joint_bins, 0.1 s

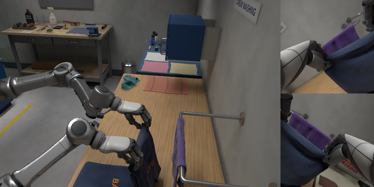R joints 81 35 -56 75 29 -67 62, 898 -114 1139, 46 -1 -89, 89 -4 46, 5, tips 16 37 135, 27 57 135, 8 59 136, -11 53 130. L joints 98 40 -89 74 43 -51 78, 905 80 1140, 46 -1 -89, -89 3 -46, 3, tips 17 -44 134, 20 -64 136, 6 -62 135, -11 -57 132. Torso joints 652. Base. Camera 980 -655 1749, -11 85 -51, 99 13 1

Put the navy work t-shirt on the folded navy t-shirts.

124 130 129 138 122 125 133 0 128 128 128 128 128 128 128 128 128 128 128 128 125 132 129 138 118 124 136 0 128 128 128 128 128 128 128 128 128 128 128 128 128 128 128 128
